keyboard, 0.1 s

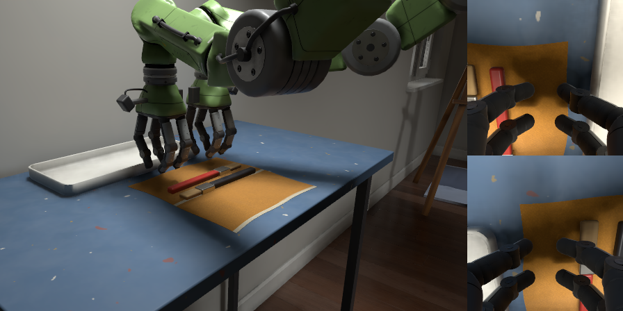R -46 248 829, 1 100 -1, 77 -1 -64, 22, tips 18 -19 147, 18 19 146, -18 18 147, -18 -19 147. L -128 248 730, 1 100 0, -76 1 65, 22, tips 18 19 147, 18 -19 147, -18 -19 147, -18 19 147. Base. Camera 1148, 1 30 95, 100 -3 0

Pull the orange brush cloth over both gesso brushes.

R> a1 f7 w1 z5 L> f8 z6
